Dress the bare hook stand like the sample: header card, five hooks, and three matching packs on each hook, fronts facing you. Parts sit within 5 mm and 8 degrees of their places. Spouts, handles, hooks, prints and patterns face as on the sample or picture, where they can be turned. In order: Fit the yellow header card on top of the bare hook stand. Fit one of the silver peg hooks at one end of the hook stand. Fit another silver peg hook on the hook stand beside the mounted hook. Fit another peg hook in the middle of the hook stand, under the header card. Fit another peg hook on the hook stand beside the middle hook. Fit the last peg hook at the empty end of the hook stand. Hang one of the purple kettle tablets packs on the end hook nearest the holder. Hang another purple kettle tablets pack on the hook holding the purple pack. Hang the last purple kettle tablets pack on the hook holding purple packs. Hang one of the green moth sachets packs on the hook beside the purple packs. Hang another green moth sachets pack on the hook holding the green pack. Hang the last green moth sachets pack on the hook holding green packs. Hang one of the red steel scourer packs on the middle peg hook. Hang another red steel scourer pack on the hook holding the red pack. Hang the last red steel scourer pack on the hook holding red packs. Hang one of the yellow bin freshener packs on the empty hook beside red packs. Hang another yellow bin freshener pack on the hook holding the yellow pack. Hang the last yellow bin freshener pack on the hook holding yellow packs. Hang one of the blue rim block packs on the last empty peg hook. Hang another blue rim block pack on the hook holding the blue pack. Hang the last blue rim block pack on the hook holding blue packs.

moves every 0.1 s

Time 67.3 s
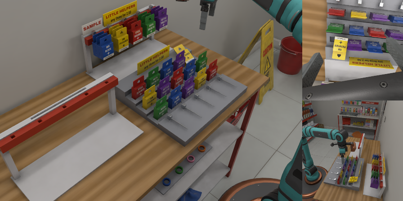C542 R560636511500600500460500408110

R501499499500500500460
R498501499500498500460
R494504500500496500460
R488509501500491500460
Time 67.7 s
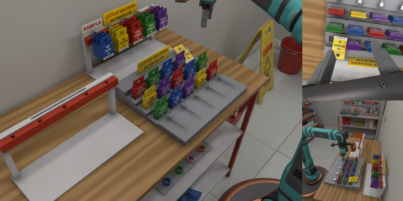C542 R559637512500600500463500407051

R482514503500486500464
R476518504500482500500
R472521505500480500500
R470523505500478500500
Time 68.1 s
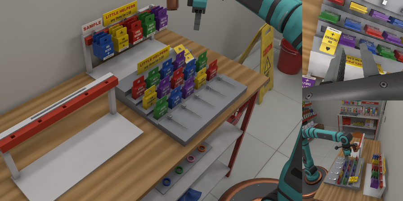C542 R550644513500600500484500401026

R469524506500478501500
R470524505500478501500
R470524505500478501500
R469524505500477500500
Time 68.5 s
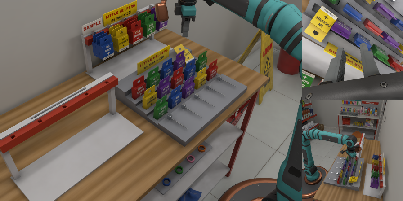C542 R539653516500600500512500401026

R469523506501477500500
R469523506501477501500
R470523506500478501500
R470524506500478501500
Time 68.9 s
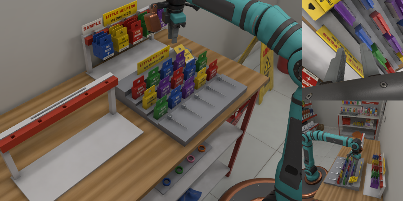C542 R528662518500600500539500408026

R469524506500478500500
R470523505500478500500
R472521505500479500500
R476519504500482501500
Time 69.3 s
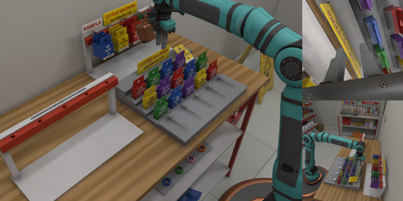C542 R517670520500600500562500422026

R480516503500485501500
R485511502500489500500
R489507501500492500500
R493504500500495500500
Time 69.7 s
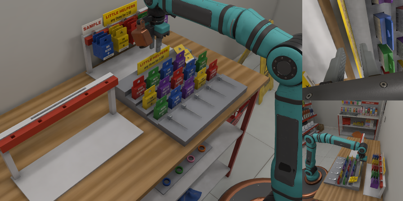C542 R512675521500600500572500431026

hold
R500499499
hold
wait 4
R501497497
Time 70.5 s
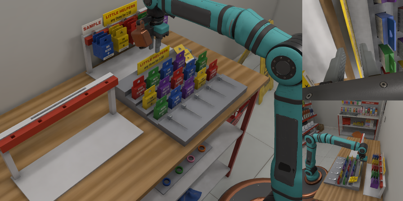C542 R511675522500600500573500432026

hold
hold
hold
hold
R500505499501500500500
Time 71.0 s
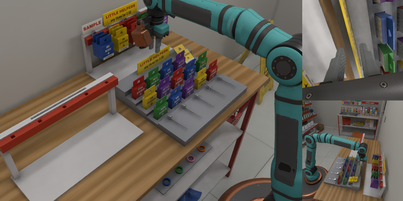C542 R511675521500600500573500432026

R500513499
R500521499
R500524499
R500521499
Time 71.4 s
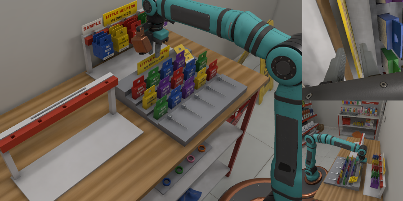C542 R511683521500600500573500432026

R500515499
R501507499
hold
hold
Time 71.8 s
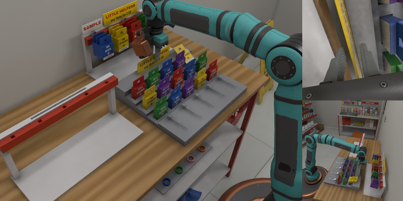C542 R511686521500600500573500432026

R500498499500500500474
hold
hold
hold
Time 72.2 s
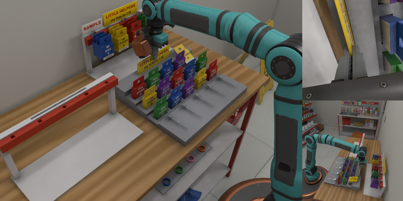C542 R511686521500600500573500432003

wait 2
R501490498
R500481498
R497468494
R493461489
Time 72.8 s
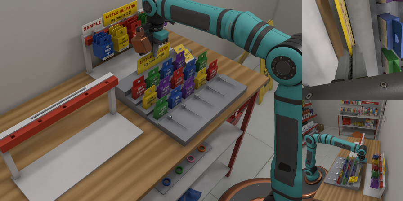C542 R511681521500600500573500432003

R484459477
R475463467
R467467457
R464469453
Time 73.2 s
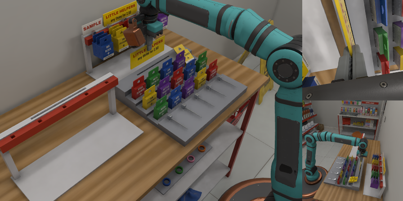C542 R503667511500600500573500431003

R463470452
R463471451
R462472450
R461474450
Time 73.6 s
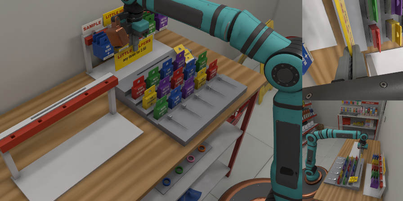C542 R490657494500600501573500431003

R461475449
R461476449
R461478448
R461479448
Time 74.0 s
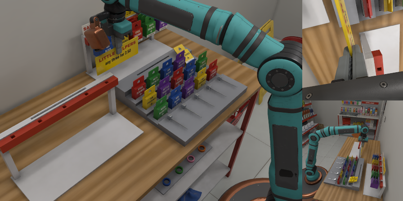C542 R476649476500600501573500431003

R460482448
R460484448
R460487448
R459490447
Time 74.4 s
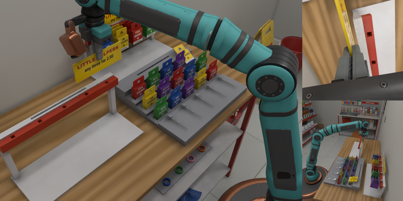C542 R462643457500600501573500431003

R459494447
R459497447
R462501450
R464505453
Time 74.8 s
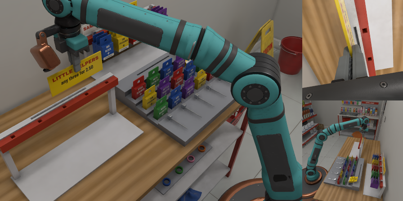C542 R447643438500600501573500432003

R470507460
R476508468
R483506477
R489505485
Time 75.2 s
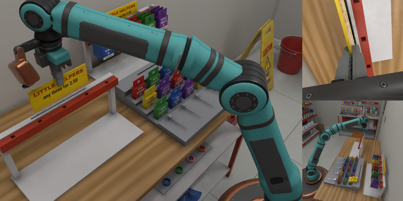C542 R438645426500600501573500431003

R494503492
hold
hold
hold
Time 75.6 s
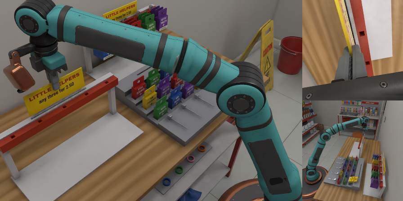C542 R436647424500600500573500432003

hold
hold
R502498502
R503498503
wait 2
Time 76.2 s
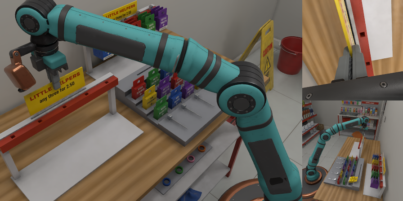C542 R436647424500600500573500432003

hold
R501503500
R501508500
R502513500
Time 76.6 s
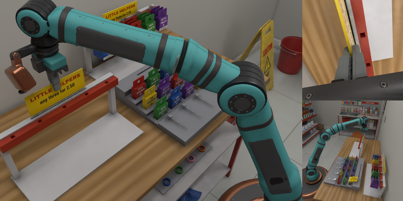C542 R436649424500600500573500432003

R502514500
R502513500
R501512501
R501507501
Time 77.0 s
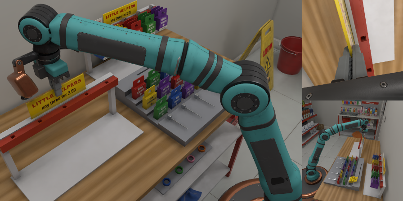C542 R436654424500600500573500432003

hold
hold
hold
R502499500501500500523
hold
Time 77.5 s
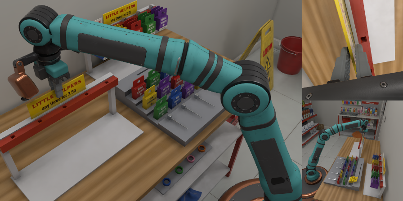C542 R436654424500600500573500432022

hold
R501499501500500500500
R501494501
R501486501
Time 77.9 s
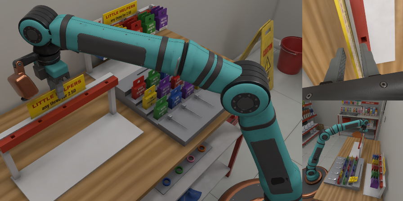C542 R436653424500600501573500432026

R503474500
R504464500500501500500
R510462500500504501500
R519469501500508502500
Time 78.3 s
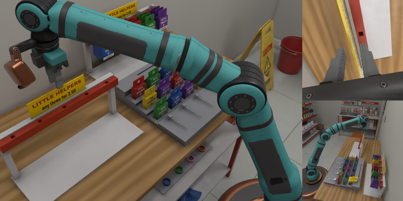C542 R438642424499600501571501430026

R531482501500512503504
R542495502500516504500
R549504502500519505500
R554509503500521506500
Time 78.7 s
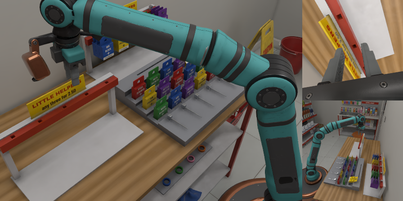C542 R452641425495600501555504417030

R556512503500522506500
R556514503500522507500
R555515504500522506500
R554516505500523506500
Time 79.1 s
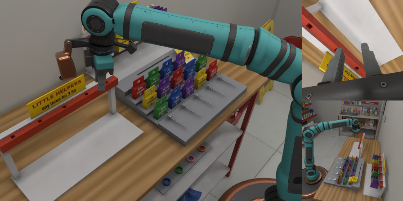C542 R471646426488599504530507405030

R552518506500523506500
R552519507500523506500
R551521508500522506500
R550523509501522506500
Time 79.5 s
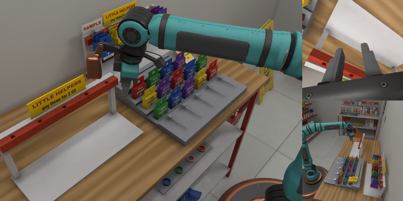C542 R489654429482598507502508400030

R549525510501522506500
R548527511500522506500
R547530513500522506500
R545533514500522506500
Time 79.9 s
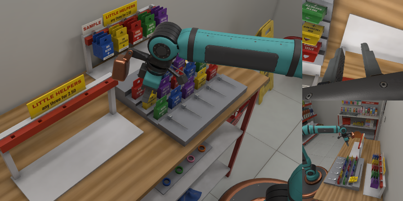C542 R506664434477596513474507404030

R543536515501523505500
R541538517500523505500
R539541519500522505500
R535543520500521505500
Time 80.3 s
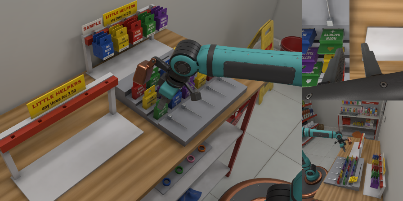C542 R520679440475595519448504415030

R530541519501518505500
R523536517501515504500
R517528514501511503500
R512521510501508502500
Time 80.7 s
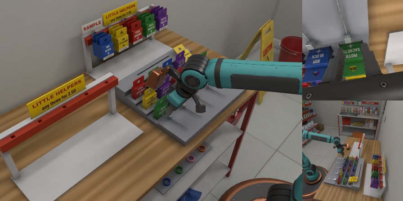C542 R527691446475594524434501425030

R507513506500505501500
hold
hold
R501499500
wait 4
R500499499
